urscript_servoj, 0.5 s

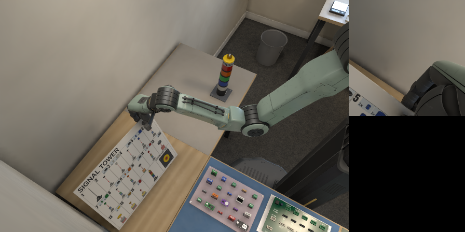R joints -27 21 99 -20 -88 29, 648 232 255, 0 0 -100, 99 -12 0, 0, tips 20 46 148, 27 64 149, 5 65 149, -16 66 145. Torso joints 779. Base. Camera 264 647 1178, 25 -46 -85, -88 -47 -1
servoj([-0.4730, 0.3731, 1.7233, -0.3420, -1.5407, 0.5066])
rq_move(255)
set_thumb([0.020, 0.046, 0.148])
set_index([0.027, 0.064, 0.149])
set_middle([0.005, 0.065, 0.149])
set_ring([-0.016, 0.066, 0.145])
set_torso([0.779])
set_base([0.000, 0.000, 0.0000])

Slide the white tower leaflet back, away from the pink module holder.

servoj([-0.2887, 0.3520, 1.7666, -0.1663, -1.4929, 0.2403])
set_thumb([0.024, 0.076, 0.134])
set_index([0.026, 0.044, 0.140])
set_middle([0.006, 0.056, 0.145])
set_ring([-0.016, 0.063, 0.143])
set_base([0.000, 0.000, 0.0005])
